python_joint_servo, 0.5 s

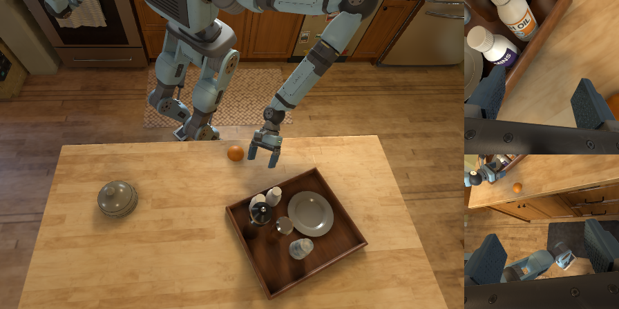R joints 55 20 -33 135 -106 89 42, 402 -38 1361, 20 80 -57, 78 -48 -39, 94. L joints 37 112 -88 120 -13 -28 -88, 334 705 1042, 67 33 -66, 7 -92 -39, 80. Torso joints 443. Camera 771 866 1879, -40 -27 -88, -65 76 6
right.servo_j([0.952, 0.353, -0.573, 2.362, -1.858, 1.556, 0.740])
right.gripper.move(0.094)
left.servo_j([0.647, 1.950, -1.540, 2.087, -0.234, -0.486, -1.543])
left.gripper.move(0.080)
torso.move(0.443)

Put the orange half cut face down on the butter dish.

right.servo_j([0.957, 0.351, -0.572, 2.361, -1.855, 1.558, 0.743])
left.servo_j([0.792, 1.899, -1.758, 2.292, -0.344, -0.742, -1.168])
left.gripper.move(0.092)
torso.move(0.441)
